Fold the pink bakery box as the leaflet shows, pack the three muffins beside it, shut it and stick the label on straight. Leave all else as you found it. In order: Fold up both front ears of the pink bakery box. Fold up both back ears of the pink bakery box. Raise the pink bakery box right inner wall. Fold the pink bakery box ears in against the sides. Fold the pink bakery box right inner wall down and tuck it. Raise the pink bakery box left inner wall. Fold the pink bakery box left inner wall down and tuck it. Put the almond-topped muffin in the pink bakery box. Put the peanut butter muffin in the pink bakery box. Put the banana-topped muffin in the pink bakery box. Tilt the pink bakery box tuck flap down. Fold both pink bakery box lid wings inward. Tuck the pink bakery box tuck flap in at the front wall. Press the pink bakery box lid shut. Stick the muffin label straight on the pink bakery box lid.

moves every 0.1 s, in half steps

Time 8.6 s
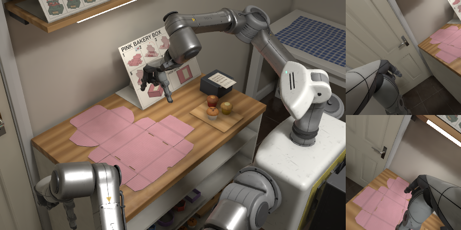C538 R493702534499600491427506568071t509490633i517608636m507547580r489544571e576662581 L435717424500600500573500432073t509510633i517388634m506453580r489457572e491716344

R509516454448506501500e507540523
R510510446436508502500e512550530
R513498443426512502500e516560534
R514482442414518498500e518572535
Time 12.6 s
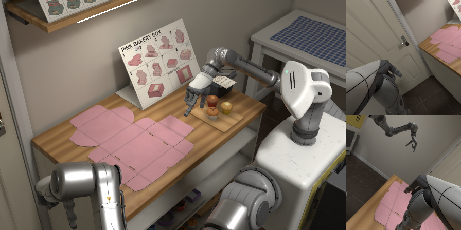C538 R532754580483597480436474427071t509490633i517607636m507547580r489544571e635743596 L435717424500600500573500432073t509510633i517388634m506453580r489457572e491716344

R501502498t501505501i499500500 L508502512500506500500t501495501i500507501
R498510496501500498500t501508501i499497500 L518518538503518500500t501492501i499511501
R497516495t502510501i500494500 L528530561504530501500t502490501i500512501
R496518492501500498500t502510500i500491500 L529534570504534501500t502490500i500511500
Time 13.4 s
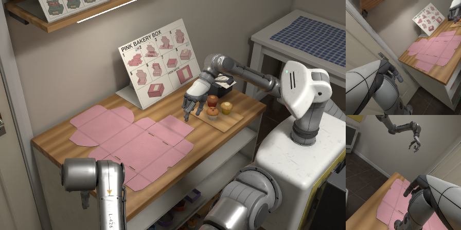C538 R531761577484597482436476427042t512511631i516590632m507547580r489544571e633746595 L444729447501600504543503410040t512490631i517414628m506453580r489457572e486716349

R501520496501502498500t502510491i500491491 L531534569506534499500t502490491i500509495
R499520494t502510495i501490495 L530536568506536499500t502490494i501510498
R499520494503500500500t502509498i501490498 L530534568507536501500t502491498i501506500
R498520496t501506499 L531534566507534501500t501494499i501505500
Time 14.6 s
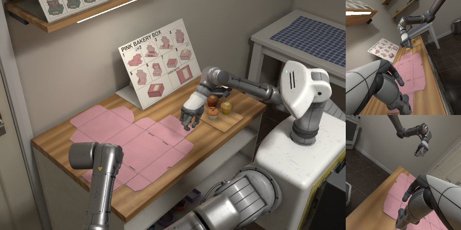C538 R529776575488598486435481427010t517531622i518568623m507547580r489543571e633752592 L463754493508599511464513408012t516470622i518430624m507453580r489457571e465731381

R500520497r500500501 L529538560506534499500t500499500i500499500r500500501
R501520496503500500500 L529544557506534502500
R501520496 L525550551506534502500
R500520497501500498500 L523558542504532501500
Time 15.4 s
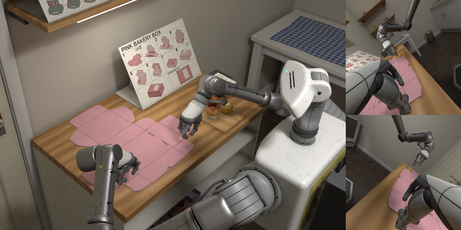C538 R528786574489599487435483426012t516530622i518571624m507547580r489544571e632756590 L471781510512599512435517426012t516470622i518429624m507453580r489457572e465749404

R500516497 L508564506
L506534502
hold
hold
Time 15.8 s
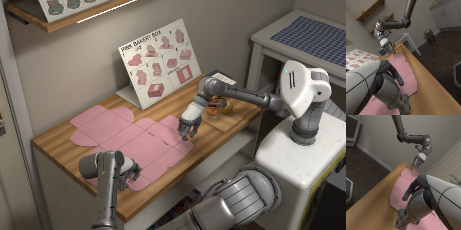C538 R528788574489599487435483426012t516530622i518571624m507547580r489544571e632757589 L472788511512599513435517426012t516470622i518429624m507453580r489457572e468753404

hold
R501498498
hold
R503498497
L503496500
hold
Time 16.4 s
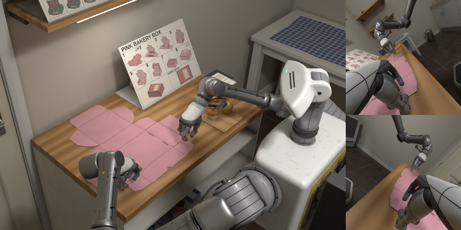C538 R528788574489599487435483426012t516530622i518571624m507547580r489544571e633757589 L472788511511599513435517426012t516470622i518429624m507453580r489457572e468753404

hold
hold
R501514498 L503516497
R500528497 L503530497
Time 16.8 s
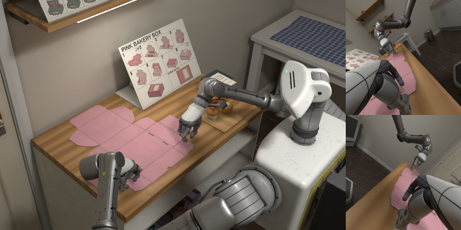C538 R528789574489599487435483426012t516530622i518571624m507547580r489544571e633757589 L472789511511599513435517426012t516470622i518429624m507453580r489457572e468754404

R501528496 L504530498
R501518496 L503518500
R501508498 L503508500
R501506498
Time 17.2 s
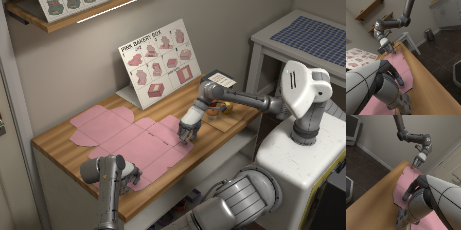C538 R528793574489599488435483426012t517531621i518571624m507547580r489544571e632759588 L472793511511599513435517426012t517469621i518429624m507453580r489457572e469756404

Rt500500501 L503506500501500498500
hold
Lt500500502
R498504493t500500502 L506504505
R493500489 L511502509
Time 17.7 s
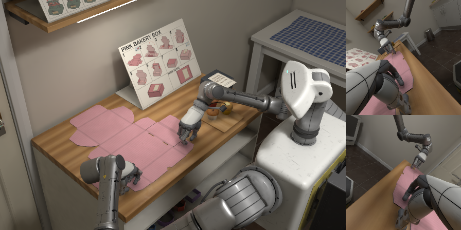C538 R528793574489599488435484426012t517531621i518571624m507547580r489544571e632759588 L472793511511599513435517426012t516469621i518429624m507453580r489457572e469756404

R490500487 L512502510
R492502488497500503500t500500501 L511502509
R496500492491500508500 L508500506508500493500
R501496496484500513500 L504496501516500487500t500499501
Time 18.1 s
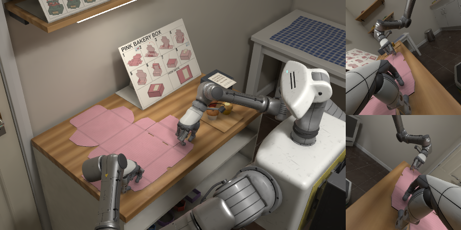C538 R526792572488598487435482426013t516529623i518571624m507547580r489544571e631760587 L474792513512598513435518426014t516471623i518429624m507453580r489457572e469757405

R501492498482500516500 L501492498518500484500
R501486498483500515500t501503500 L501486498518500484500t501496500
R498474496490500510500t501504499 L505474504512500489500
R496460492t501505498 L509462508t501494499
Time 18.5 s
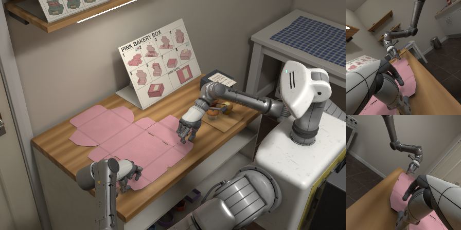C538 R526789571478594475437467430017t516526624i518571624m507547580r489544571e634762585 L474789513522594525438534429016t516474624i518429624m507453580r489457572e472759402

R491456485t501507498 L514456511t502493498
R488460483t502508498 L517460514t502491498
R491476485t502510498 L512474510t502490497
Rt502510498 Lt502490498
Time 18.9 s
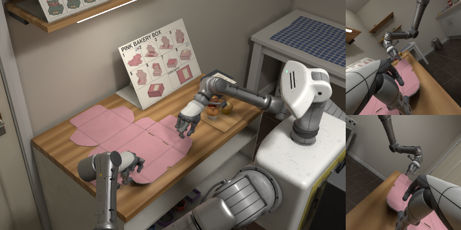C538 R524781569478594475437467430016t516527623i518571624m507547580r489544571e632760587 L476781515522594526438534429015t516472623i518429624m507453580r489457572e470757404

Rt502510498 Lt502491498
L507502501t502492499
Rt502509499 L507502501
hold
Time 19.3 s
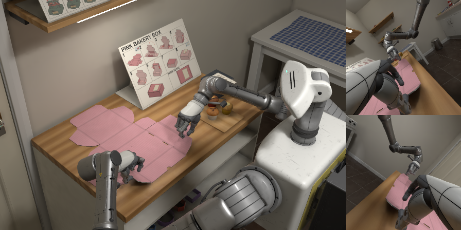C538 R524781569478594475437467430013t516530621i518571624m507547580r489544571e632760587 L476781515522594526438534429012t516470622i518429624m507453580r489457572e469756404

Lt501493499
hold
R500502490 Lt501493500
R504502485499500502500t501507500 L510502498
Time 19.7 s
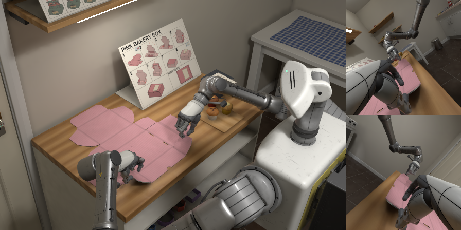C538 R524781569478594475437467430011t517531621i518571624m507547580r489544571e632760587 L476781515522594526438534429011t517469621i518429624m507453580r489457572e469756404

R508504481499502502500 L511502493501502498500
R510504478 L512504492501504498500
R512504476497502500500t501506501 L512504492t501495500
R509506479t501505501 L512504492500504500500
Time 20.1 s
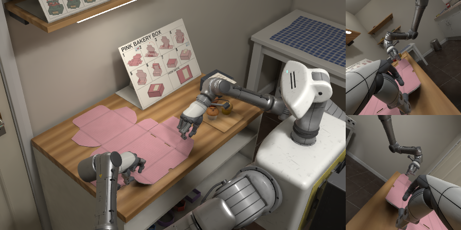C538 R526780566477594475436466431011t517532621i518571624m507547580r489544571e635761586 L477781513523594526437534431010t517468622i518429624m507453580r489457572e470756402

R500498477500502500500 L516498500
R489486473 L523484513t501496501
R478478467498500499500 L531478522498500499500
R472482462 L536480529
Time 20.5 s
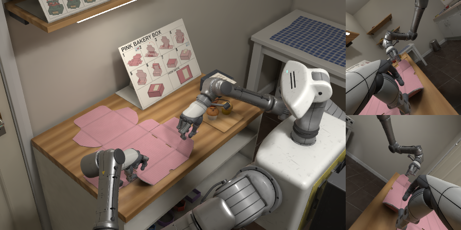C538 R525778563477594476435467431011t517531622i518571624m507547580r489544571e634760587 L479778514522594525436534431011t517468622i518429624m507453580r489457572e469755404

R470488460t501504501 L538488533
R470496460t500500502 L538496533t500499501
R469504462499500502500t499496503 L538504533501500498500t499503502
R467512461497500503500t499493503 L539512534504500498500t499506503
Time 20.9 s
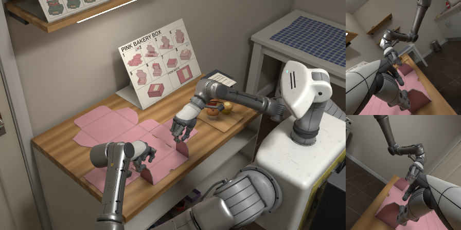C538 R518775555478594476435467431006t517537622i518571624m507547580r489544571e626761586 L487775522523594524436533431003t518460620i518429624m507453580r489457572e468756411

R465514461494500508500t499494501 L539520534508500493500t498509504
R466518462487500513500t499496500 L536526535513500487500t498510504
R472526465483500517500t500497500 L534528531518500484500t499506501
R477532471482502519500 L528532525519500482500
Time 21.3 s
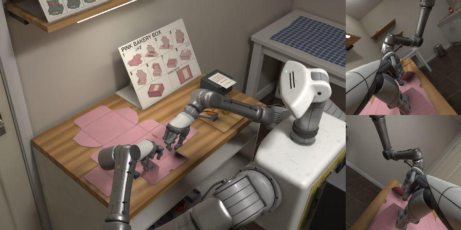C538 R511779548472591469438458434012t516531623i518571624m507547580r489544571e622769580 L494779529529591530438542434012t516469624i518429624m507453580r489457572e473764415

R484536479482502519500 L522536518519500482500
R490540487483500517500t500500499 L516540513517498485500
R495532491488500511500 L509532508513498490500t500500499
R498516493495500506500 L506516505507500495500i499497501
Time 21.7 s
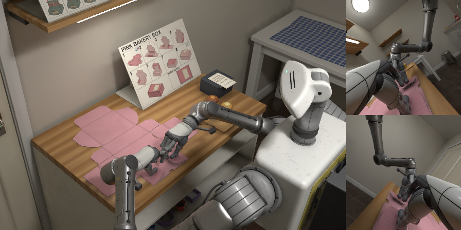C538 R507787544461582458444443440011t516530623i519567623m507547580r489544571e624776572 L498787533539582542444557440012t516472623i519433623m507453580r489457572e481773415

Ri499505501 Lt500499499i499495501
Ri498505501 Li499495502
R498484496501500496500i498506501 L505484504497500500500i499494502
R498432499506500492500i499507501 L503432503493500505500t500499500i499494502
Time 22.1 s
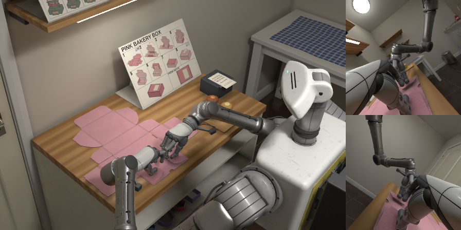C538 R507787544460581458444442441011t516530622i518568623m507547580r489544571e624776573 L498787533539581543445558440012t516471622i518432623m507453580r489457572e480772415

R493396515510500490500 L485396506490502510500t500499500
R485400544512500489500t500501500i498508502 L454400512488502511500t500499500i498493502
R474428579512500489500i498506502 L421430524488500511500i499494502
R463464606512500489500i500499500 L393466534487500513500i500501500
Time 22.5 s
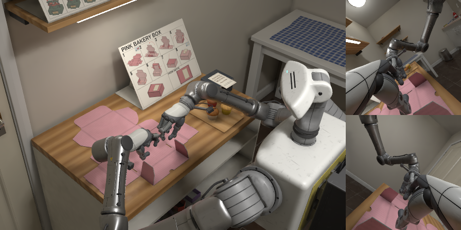C538 R505769551466587464440450437014t516530622i517574624m507547580r489544571e616763584 L490769535534587537441550437014t516470622i517426625m507453580r489457572e469759422

R460490617512500489500i500496499 L382490538487500513500i500503499
R458498618513500487500i501496499 L380496537487500513500
R460498617514500489500 L383498534487500513500i500502499
R460498617514500489500i500499500 L381498535489500514500
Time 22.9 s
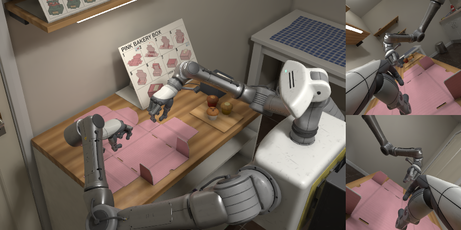C538 R494767580475593472436462433012t516531622i518571624m507547580r489544571e602749590 L461767544527593527437538432013t516470622i518428624m507453580r489457572e463746437

R472510614514500489500 L385508525489498514500
R494532606514502489500 L395532502489498514500
R512562584514502489500 L417562484487498516500i500501500
R518594548516500490500 L455592482487500516500
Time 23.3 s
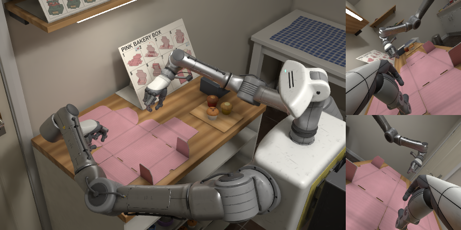C538 R491774603483596480434474430012t516531622i518571624m507547580r489544571e590738590 L438775546519596519434527429012t516470622i518428624m507453580r489457572e462736451

R515592517513500490500 L483592486490500512500
R509550502 L496552492
R506512499
hold
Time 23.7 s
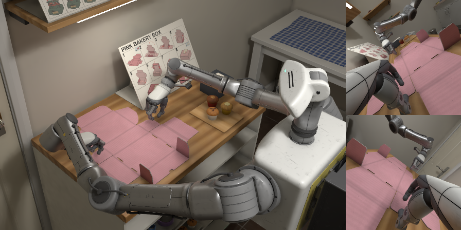C538 R493787605487598485433480429012t516531622i518571624m507547580r489544571e589741588 L435787544514598514433520429012t516470622i518429624m507453580r489457572e464739454

R503498497
L504498498499500502500
R500500497 L503500500
R499516494503500500500 L506514505499500502500
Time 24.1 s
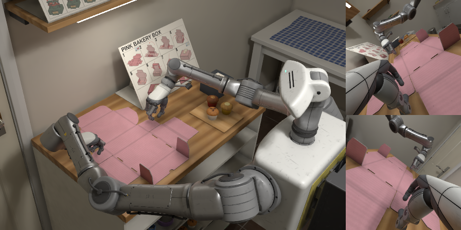C538 R493787605487598486433481429012t516531622i518571624m507547580r489544571e589741588 L435787544513598514433519428012t516470622i518429624m507453580r489457572e464739454

R496532492504500498500 L510530510497500503500
R495528493 L511528509497500503500
R497514495 L509514505
R496502492 L509504502
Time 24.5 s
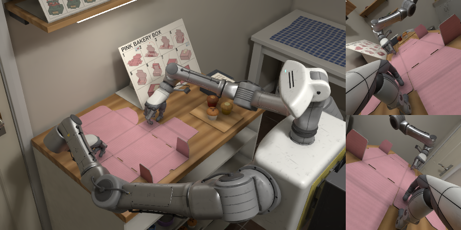C538 R492792605488598487433482428012t517531622i518571624m507547580r489544571e587742587 L436792546512599512433517428012t516470622i518429624m507453580r489457572e466740456

R494502488 L511502506
R496500492495500506500 L509500505507500495500
R498498496487500513500 L506496502513500487500
R501492498482500516500 L503492500517500483500t500497500
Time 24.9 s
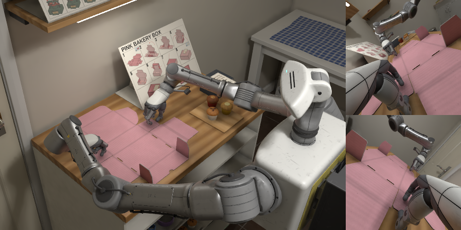C538 R491792603484597484433477429015t516528622i518571624m507547580r489544571e587743586 L437792546515597516433523429015t516472622i518429624m507453580r489457572e466741457

R503486497483500517500 L503486500518500484500t501496500
R499474494488500511500t501504500 L507474501512500489500t501495499
R496460489t501505499 L510460503t501494499
R493452484t501507499 L516452508t501493499e493482505
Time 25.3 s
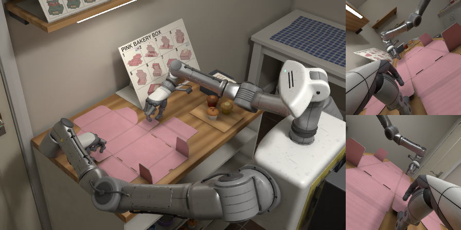C538 R490787603477594476435467432017t515526623i518571624m507547580r489544571e588744587 L438787547523594524436533431016t516474623i518429624m507453580r489457572e466741456

R491458480t501508498 L520456514503502500500t501492499e495482506
R491474482t502510498 L517472511t502490498
R495490491t502510498 L511490506
Rt502510498 Lt502490498
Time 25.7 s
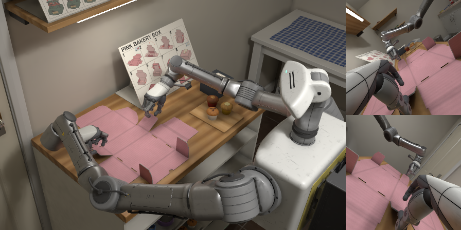C538 R489781601477594476435467431015t516528622i518571624m507547580r489544571e588742587 L439781549522594525435533431014t516471622i518429624m507453580r489457572e464739455

Rt502509499
Lt501492499
Rt501508500 Lt501492499
hold
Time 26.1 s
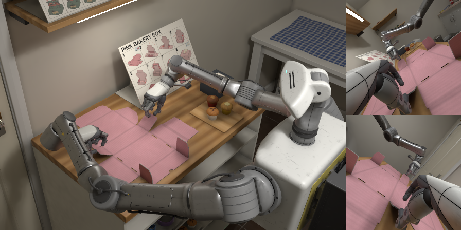C538 R489781601477594476435467431012t517531621i518571624m507547580r489544571e588742587 L439781549523594525435533431012t517469621i518429624m507453580r489457572e464738455

R496500489 L512498504
R486488479500500500500t501506500 L521486515500500500500
R477478468 L528478525t501494500
R471480463 L534480531
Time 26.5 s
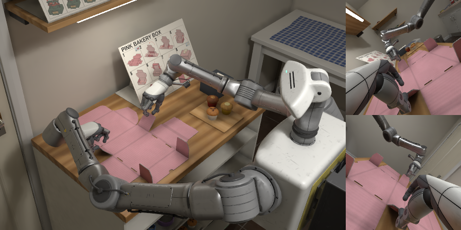C538 R486777599477594477435467431010t517533621i518571624m507547580r489544571e587742587 L441777551522594524435533431008t517465620i518429624m507453580r489457572e464738455

R469488462t500504501e475492490 L536486532t500498502
R469496462t500500502e475494490 L536494532
R469502462t499496503 L538500533t499504503
R467506461497500503500t499494503 L539510534503500497500t498507504
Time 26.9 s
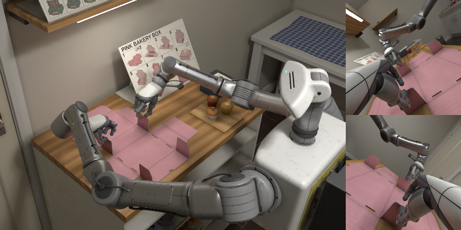C538 R479776591477594476435467431007t517536622i518571624m507547580r489544571e583741585 L448775559523594524435533431002t518460620i518429624m507453580r489457572e466738459

R467508461495500506500t499495501 L539516534505500494500t498509504
R467518461488500511500t499496501 L538524533512500489500t498510504
R469526465485502516500t499497500 L534524531517500485500t499506501
R477532471482502519500 L531532525518500484500t499504500
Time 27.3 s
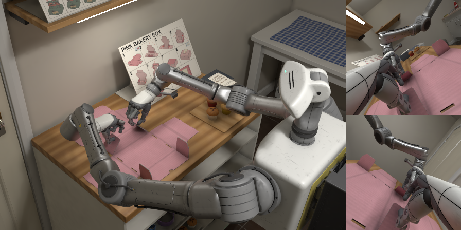C538 R472780583471590469438457434012t516531623i518571624m507547580r489544571e578745580 L456780567530590531438543434013t516470624i518429624m507453580r489457572e470743464

R483536476482500519500t500499499 L523536519519500482500
R490538484483500517500 L517538511518500484500t500501499
R493534489487500513500 L513534506513500487500t500500499
R498518490 L510518503t500499499
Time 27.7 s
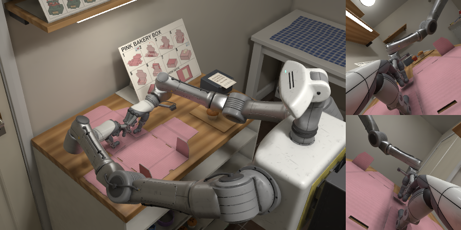C538 R468787580460582458444442441011t516530622i518568623m507547580r489544571e575748575 L459787570540582542444558441013t516472623i518433623m507453580r489457572e475746469

R499510492499500502500i499504501 Li499495501
R498510493i499505501 Lt500498499
R499496494500500500500 L509494502497500500500t501497499i500500501
R501456496504500495500i499506502 L513448503490498510500t501494500i500503501
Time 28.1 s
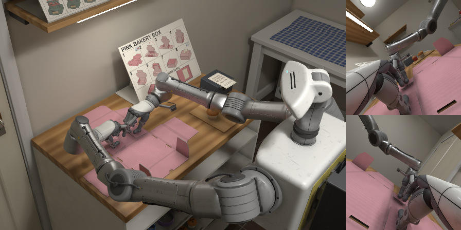C538 R469787580460582459444442441011t516530622i518568623m507547580r489544571e574748575 L459787570539582542444557441012t516471622i518432623m507453580r489457572e475745469

R508414499506500492500t500501499 L521402499481498518500t501495500i500503501e466480459
R535400505510500490500i499507502 L553400476477498522500t501495500i500503501
R561414511512500489500t500501500i499506501e555478547 L586430454474500525500t501495500i500504501
R587444519512500489500i500502500 L599480441473498527500t501495500
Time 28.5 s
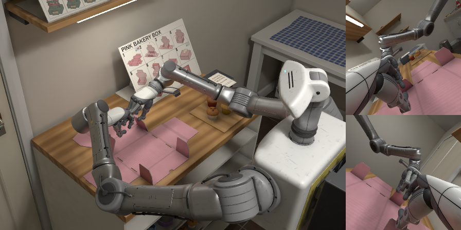C538 R473771582464586463441449438013t516531622i517573625m507547580r489544571e585746583 L466771567528591530438541433004t517465622i519438624m507453580r489457572e467744455

R605474529512500489500i500497499 L598526440471498526500t501495500i501505500
R616494532510500488500 L572574458473498524500t501495500i501505499
R618498532510498488500 L537608483473498524500t501495500
R618500532510498488500 L514598496481500518500t501495500i500502500
